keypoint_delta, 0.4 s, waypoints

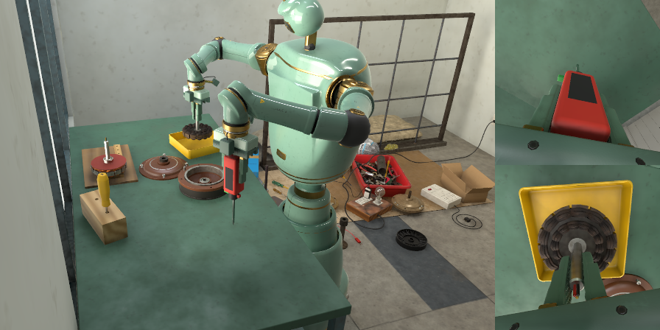R -177 711 1724, 1 100 0, 69 -1 -72, 14. L -13 597 1060, 0 100 0, 80 0 -60, 42. Base. Camera 842, 2 47 88, 100 -4 0

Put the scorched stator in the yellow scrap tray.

R501524501510500489490501510 L501499500492500506508500494 B500500500
